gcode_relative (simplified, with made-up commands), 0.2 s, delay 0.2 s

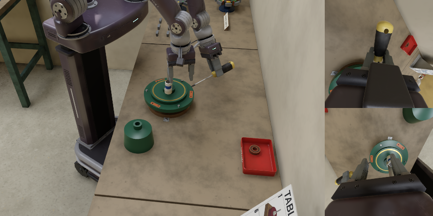R 487 -80 201, 2 4 -100, -73 -68 -4, 64. L 547 102 139, 50 -8 -86, 73 -50 47, 29. Base. Camera 1014 -917 944, -44 60 -67, 81 59 -1

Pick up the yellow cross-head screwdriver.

T1 G91 G1 X0.0 Y11.9 Z8.4 A3.8 B2.4 C-20.1 S63.8
T2 G91 G1 X3.7 Y0.8 Z16.4 A6.5 B-5.9 C-8.7 S18.9
